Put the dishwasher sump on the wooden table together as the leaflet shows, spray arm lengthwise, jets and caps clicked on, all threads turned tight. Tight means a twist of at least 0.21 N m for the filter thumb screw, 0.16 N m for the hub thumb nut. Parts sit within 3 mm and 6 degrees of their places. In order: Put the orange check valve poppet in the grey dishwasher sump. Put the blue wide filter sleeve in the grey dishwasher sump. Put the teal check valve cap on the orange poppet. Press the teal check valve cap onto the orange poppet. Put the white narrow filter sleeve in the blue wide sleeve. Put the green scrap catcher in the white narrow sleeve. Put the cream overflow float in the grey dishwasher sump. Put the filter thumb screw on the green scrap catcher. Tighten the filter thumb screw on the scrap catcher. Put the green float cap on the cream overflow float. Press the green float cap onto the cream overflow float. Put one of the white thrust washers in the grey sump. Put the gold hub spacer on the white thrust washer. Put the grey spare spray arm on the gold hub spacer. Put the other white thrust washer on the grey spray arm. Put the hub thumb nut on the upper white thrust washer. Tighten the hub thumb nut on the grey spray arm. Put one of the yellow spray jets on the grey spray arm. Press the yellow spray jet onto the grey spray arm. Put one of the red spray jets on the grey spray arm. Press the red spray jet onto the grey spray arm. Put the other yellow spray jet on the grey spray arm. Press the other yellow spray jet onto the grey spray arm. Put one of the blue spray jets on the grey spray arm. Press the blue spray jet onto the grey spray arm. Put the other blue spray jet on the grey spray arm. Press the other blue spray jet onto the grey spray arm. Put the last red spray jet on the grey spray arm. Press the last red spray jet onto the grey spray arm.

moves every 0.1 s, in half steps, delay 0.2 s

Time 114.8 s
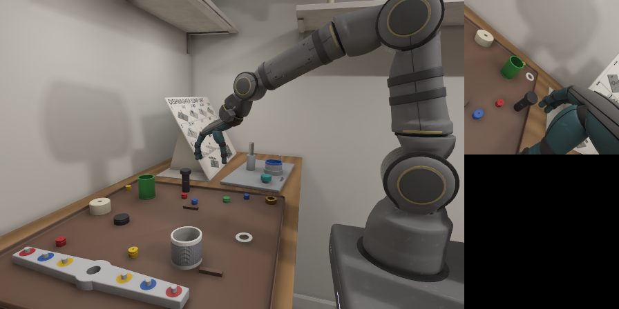C513 R482541413501600500415500553071t512498604i520581605m506581605e571469366

R463502381
R478504379
R489506377
R501506377
R511508378
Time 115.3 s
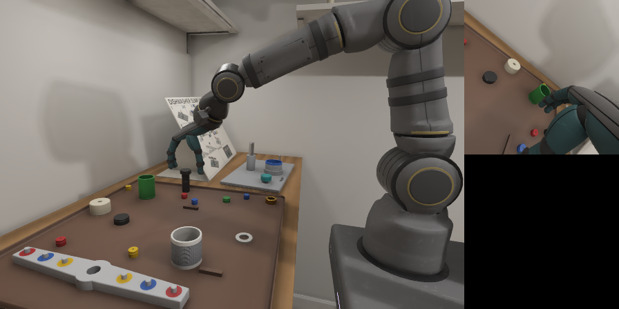C513 R473541387500600501415500553071t512498604i520581605m506581605e570469362

R521510379
R529512380
R533514390
R532518404
R523526431
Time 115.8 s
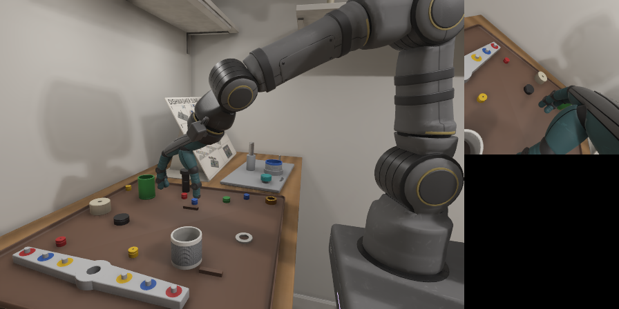C513 R477543358500600501415500553071t512498604i520581605m506581605e574468358

R515530460
R507524484
hold
hold
hold
